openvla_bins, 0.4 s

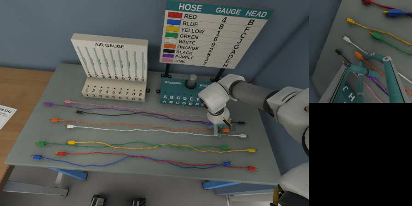R 331 125 747, 46 50 74, -89 21 41, 43, tips 0 53 154, 13 8 200, -13 8 200. Base. Camera 692, 6 -53 -84

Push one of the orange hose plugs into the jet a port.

128 129 129 128 128 128 66 128 128 128 130 128 128 128 129 128 128 128 128
